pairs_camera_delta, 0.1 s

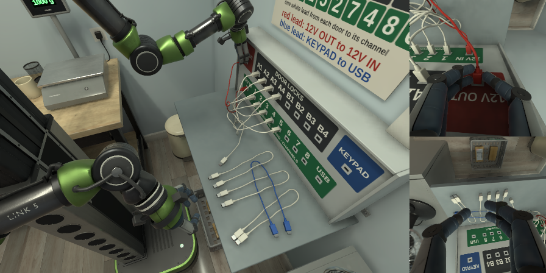R -31 183 492, 41 36 84, -40 -76 52, 23, tips 0 -21 145, 12 19 146, -12 20 147. L 162 -336 846, 29 60 74, -20 -72 66, 13, tips 0 16 144, 12 -14 146, -12 -15 146. Base. Camera 657, -5 -64 -76

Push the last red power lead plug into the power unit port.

R: position x=+15 y=-18 z=+24 rotation rx=+20.2 ry=+13.5 rz=+16.1 grip=-1 thumb thumb_x=+0 thumb_y=+1 thumb_z=+0 index index_x=+0 index_y=+0 index_z=+0 middle middle_x=+0 middle_y=+0 middle_z=+0 | L: position x=-43 y=-6 z=-31 rotation rx=+3.1 ry=+6.3 rz=-5.5 grip=+14 thumb thumb_x=+0 thumb_y=+6 thumb_z=+1 index index_x=+0 index_y=-8 index_z=+1 middle middle_x=+0 middle_y=-6 middle_z=+0 | base forward=+0 left=+0 turn_left=+0.0
